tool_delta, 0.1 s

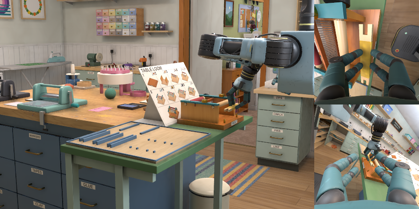R 602 258 1910, -72 -1 -70, -57 -56 59, 40, tips 18 -28 131, 19 28 131, -19 28 131, -19 -28 131. L 362 337 1789, -30 94 18, 82 35 -46, 15, tips 19 16 129, 19 -16 130, -19 -16 130, -19 15 130. Base. Camera 435, 0 18 98, 100 0 0

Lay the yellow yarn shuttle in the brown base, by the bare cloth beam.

R500500500500500500499t500500500i500501499m500500500r500500500 L505501531501501505485t500494498i500512495m500514495r500488496 B500500500
